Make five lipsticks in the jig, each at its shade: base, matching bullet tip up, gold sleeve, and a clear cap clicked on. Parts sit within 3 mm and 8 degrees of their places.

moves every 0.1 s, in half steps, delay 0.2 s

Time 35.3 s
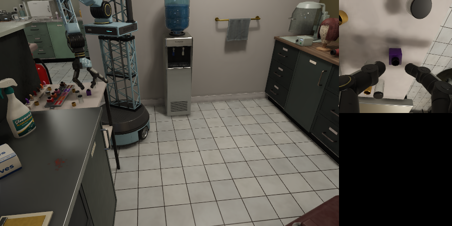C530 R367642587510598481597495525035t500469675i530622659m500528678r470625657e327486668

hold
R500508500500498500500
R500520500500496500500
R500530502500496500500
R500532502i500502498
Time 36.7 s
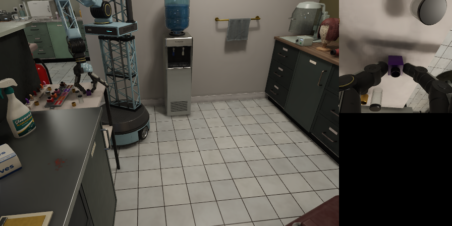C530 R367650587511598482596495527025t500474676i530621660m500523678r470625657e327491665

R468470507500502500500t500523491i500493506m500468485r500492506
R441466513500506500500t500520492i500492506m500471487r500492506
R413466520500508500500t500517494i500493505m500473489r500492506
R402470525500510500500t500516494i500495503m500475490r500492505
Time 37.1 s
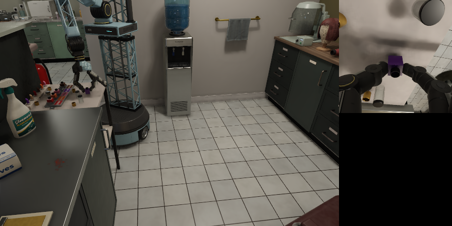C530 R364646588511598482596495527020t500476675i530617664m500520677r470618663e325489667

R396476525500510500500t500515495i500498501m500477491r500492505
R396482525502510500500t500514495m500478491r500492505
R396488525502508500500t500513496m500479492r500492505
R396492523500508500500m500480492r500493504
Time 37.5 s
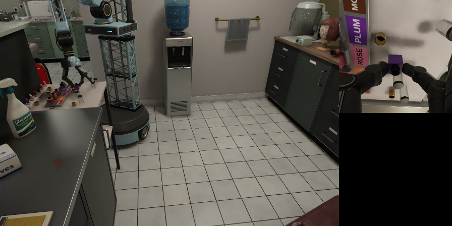C530 R345640593509598480598495520021t500476675i530605672m500521678r470608670e314482675

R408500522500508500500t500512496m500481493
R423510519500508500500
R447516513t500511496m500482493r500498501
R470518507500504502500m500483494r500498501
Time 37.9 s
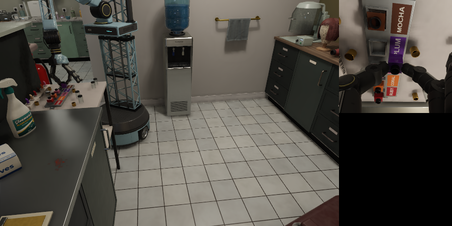C530 R323638598508598480599495514021t500476675i530603673m500521678r470600674e301481683

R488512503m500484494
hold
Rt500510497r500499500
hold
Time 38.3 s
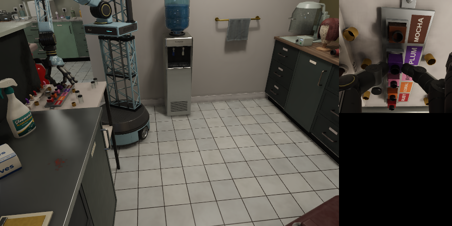C530 R316642600507598480599495511021t500476675i530603673m500521678r470598675e297483684

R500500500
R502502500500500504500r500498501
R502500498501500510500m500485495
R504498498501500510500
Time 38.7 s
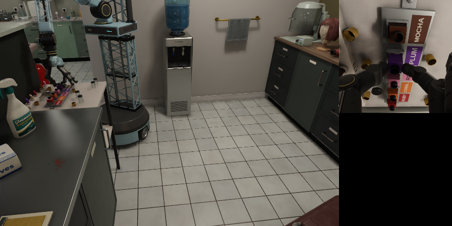C530 R316642600507598480599495511021t500476675i530603673m500521678r470597675e297483684

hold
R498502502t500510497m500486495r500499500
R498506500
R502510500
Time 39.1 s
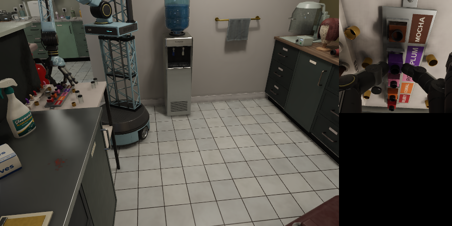C530 R316642599502598480599500511021t500476675i530603673m500521678r470595676e304481681

R502512500t500508497m500487496
R498512500t500504499i500502499m500494498
R498510500t500499500i500501500m500499500
R500506500m500501500
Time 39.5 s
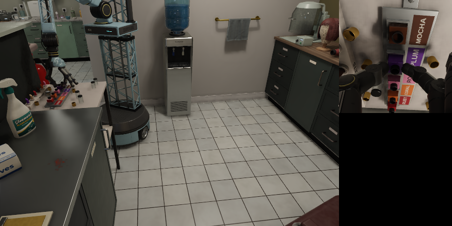C530 R316644599502598481599500511021t500476675i530603673m500521678r470594676e304482680

Rt500499500
Rt500499500i500499500m500501500
Rt500498500i500502499m500502500r500504498
Rt500494500i500504498m500506500r500507497
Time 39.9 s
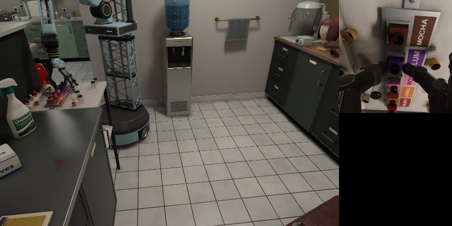C530 R316645599502598481599500511025t500474676i530603673m500523678r470594676e304483680

Rt500494500i500513491r500516491
Rt500496500i500510493r500517490
Rt500499500i500515489r500516490
R500492500r500513491
R500478500r500511492
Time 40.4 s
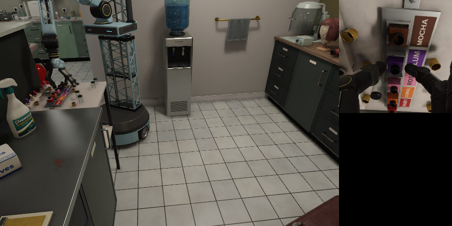C530 R316645599502598481599500511036t500469676i530610669m500528678r470607670e304483680

R496468500500504500500r500508493
R488468501500512500500i500505496
R478474504500520500500t500503500i500505495m500497500r500503498
R470480503498528498500t500505500m500495500
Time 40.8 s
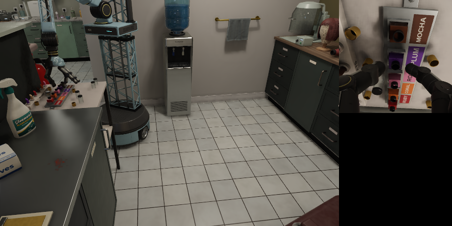C530 R315641599502598480599501510036t500469676i530619662m500529678r470622659e304480681

R464484503498534498500m500495500
R460490504498536498500t500505500m500495500
R462492501498534500500t500505500m500495500
R460494504498534500500t500502500m500496499
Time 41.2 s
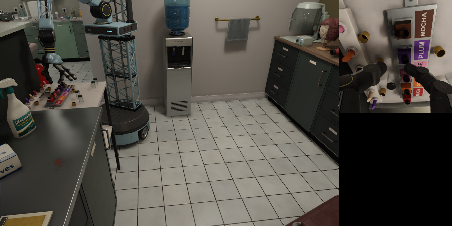C530 R310637600499598479600500491029t500473676i530624657m500525678r470625657e306476683

R462494503496536500500t500511497i500496503m500483494r500495504
R462496503496536500500t500502500i500501500m500499500r500500501
R462496503498536500500t500506498i500498502m500492497r500498502
R462498503498534500500t500497501i500502499m500507503r500502498
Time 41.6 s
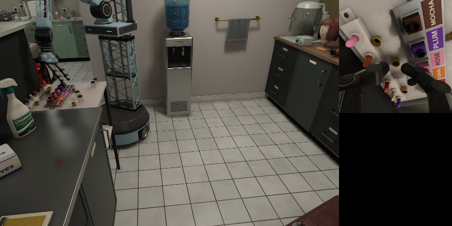C530 R301635600494597479594499466018t500477675i530624657m500518677r470624657e310474683

R460500504498534502500
R462502501498534502500
R468502501498532500500
R470504503498528500500
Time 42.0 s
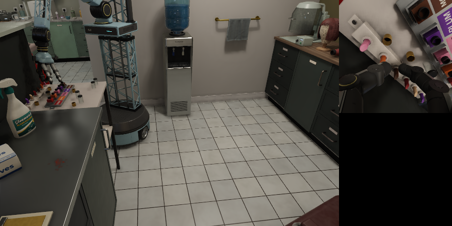C530 R293635601488597479582498443014t500479675i530625657m500517677r470623658e314473682

R476506502498520502500
R486508501498514502500
R494508501
hold
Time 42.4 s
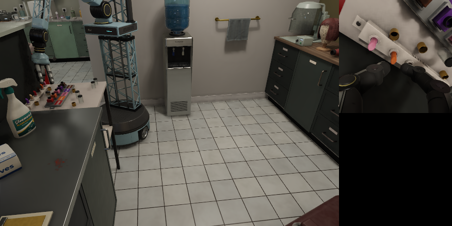C530 R286636602484597481568497427018t500478675i530625657m500519678r470624657e317475679

R500500500500500500500
R502500500
R500500500
R500506500
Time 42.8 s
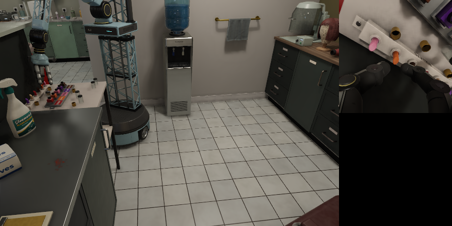C530 R286637602483597481566497425018t500478675i530625657m500519678r470624657e318475678

R500518498
R502530498
R500534498
R500528498t500502500m500497500
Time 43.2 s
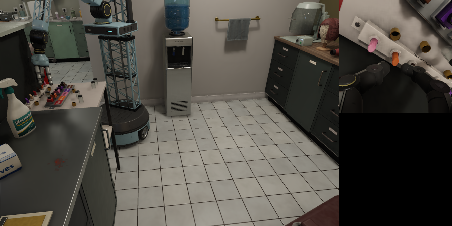C530 R286639601483597481566497425018t500478675i530625657m500519678r470624657e318476677

R500518500t500504500m500495500
R500508500
Rt500504500m500495500
Rt500504500m500495500
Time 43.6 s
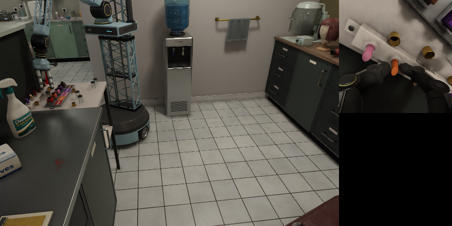C530 R286645601483597481566497425015t500479675i530625657m500518678r470624657e318481674

Rt500503499m500493497r500500501
Rt500514494i500497503m500477489r500497503
R500496500t500524488i500493506m500463478r500493506
R500482500t500528485i500491508m500459474r500493506
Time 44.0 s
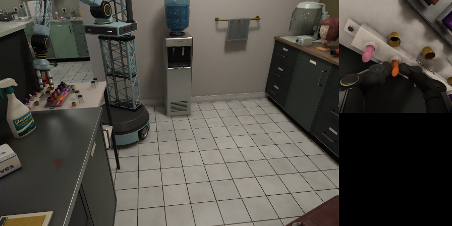C530 R286645601483597481566497425009t500482676i530625657m500514678r470625657e318481674

R507470493i500492507m500459474r500492506
R522466478i500492506r500492506
R543470460i500492506r500492506
R561476442r500492505
